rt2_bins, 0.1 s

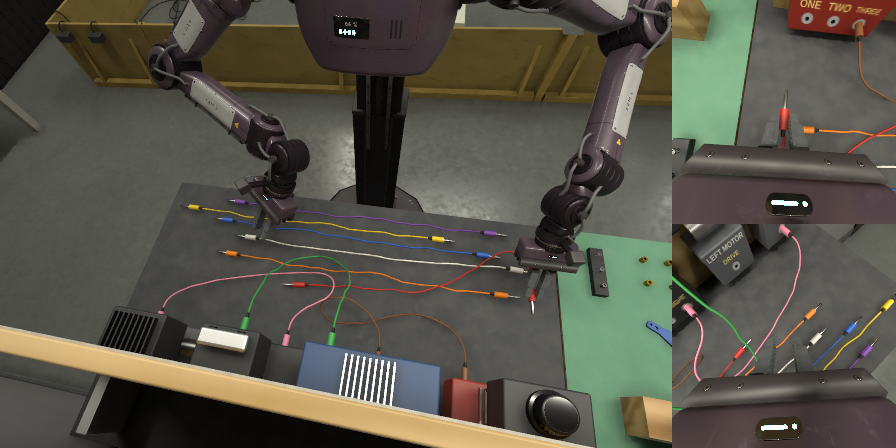R 399 -220 987, 44 -37 -82, -65 -76 0, 24. L 432 404 927, 58 0 -82, 0 -100 0, 13. Base. Camera 724 73 1731, -43 -15 -89, -18 98 -7

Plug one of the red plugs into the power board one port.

0 128 128 128 129 128 128 200 128 128 128 128 128 128 255 126 118 128
